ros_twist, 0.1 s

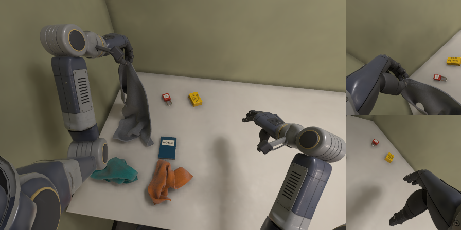R 438 -234 192, 13 3 -99, 93 35 13, 96, tips 15 -13 123, 21 105 125, 4 106 125, -13 107 121, -28 105 102. L 570 235 353, 26 -7 -96, -93 24 -27, 0, tips 15 -43 122, 21 -58 125, 4 -57 125, -12 -53 122, -28 -54 109. Base. Head 8 55. Camera 105 10 734, 57 8 -82, 14 -99 0

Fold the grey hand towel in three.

right_twist: {linear: {x: 0.000, y: 0.000, z: 0.000}, angular: {x: 0.00, y: 0.00, z: 0.00}}
right_gripper: {position: 0.096}
right_thumb: {thumb_x: 0.000, thumb_y: 0.000, thumb_z: 0.000}
right_index: {index_x: 0.000, index_y: 0.000, index_z: 0.000}
right_middle: {middle_x: 0.000, middle_y: 0.000, middle_z: 0.000}
right_ring: {ring_x: 0.000, ring_y: 0.000, ring_z: 0.000}
right_little: {little_x: 0.000, little_y: 0.000, little_z: 0.000}
left_twist: {linear: {x: -0.007, y: 0.005, z: 0.088}, angular: {x: -0.06, y: -0.17, z: 0.03}}
left_gripper: {position: 0.000}
left_thumb: {thumb_x: 0.000, thumb_y: 0.000, thumb_z: 0.000}
left_index: {index_x: 0.000, index_y: 0.000, index_z: 0.000}
left_middle: {middle_x: 0.000, middle_y: 0.000, middle_z: 0.000}
left_ring: {ring_x: 0.000, ring_y: 0.000, ring_z: 0.000}
left_little: {little_x: 0.000, little_y: 0.000, little_z: 0.000}
cmd_vel: {linear: {x: 0.000, y: 0.000}, angular: {z: 0.00}}
head: {pan: 0.00, tilt: 0.00}
